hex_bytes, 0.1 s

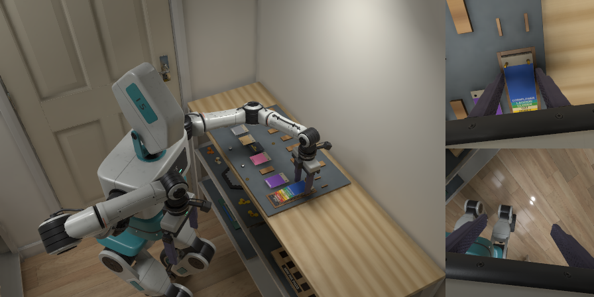R -156 1059 732, 0 100 0, -39 0 -92, 128. L 282 1264 1140, 0 100 0, 41 0 -91, 62. Base. Camera 1308, -2 68 74, 100 3 0

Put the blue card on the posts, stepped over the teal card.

8008008008008008000008008008008008008006FA800800800
